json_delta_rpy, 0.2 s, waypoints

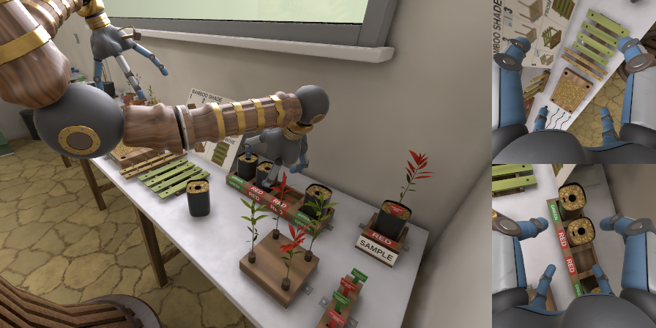R 695 -276 176, 27 48 -83, 54 -79 -28, 132, tips 0 -76 179, 75 0 178, 0 76 179, -75 0 179. L 519 203 367, 32 -3 -95, -31 -95 -8, 195, tips 0 110 179, 110 0 179, 0 -110 179, -110 0 179. Base. Camera 157 -636 561, 64 56 -53, 67 -74 2

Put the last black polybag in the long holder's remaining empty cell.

{"right": {"position": {"x": -27.5, "y": 15.2, "z": 22.7}, "rotation": {"roll": -4.9, "pitch": -3.3, "yaw": 7.2}, "grip": 0.68, "thumb": {"thumb_x": 0.0, "thumb_y": -0.3, "thumb_z": 0.0}, "index": {"index_x": 0.4, "index_y": 0.0, "index_z": 0.0}, "middle": {"middle_x": 0.0, "middle_y": 0.6, "middle_z": -0.1}, "ring": {"ring_x": -0.1, "ring_y": 0.0, "ring_z": -0.1}}, "left": {"position": {"x": -0.6, "y": 0.6, "z": 0.2}, "rotation": {"roll": 0.0, "pitch": -0.1, "yaw": 0.0}}}
